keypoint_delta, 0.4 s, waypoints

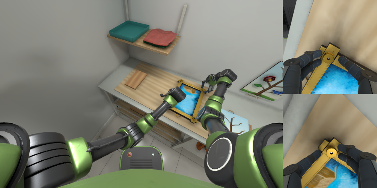R 575 684 528, 1 100 -4, 18 -4 -98, 37, tips 0 -29 146, 12 25 147, -12 26 147. L 219 684 373, -1 100 -4, 16 4 99, 37, tips 0 28 146, 12 -26 147, -12 -26 147. Base. Head 0 55. Camera 1537, 0 82 57, 100 0 0

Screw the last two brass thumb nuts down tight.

R497500496471499477540499534t500502500i500500500m500499500 L495499498465501488550502519t500498500i500500500m500501500 B500500500
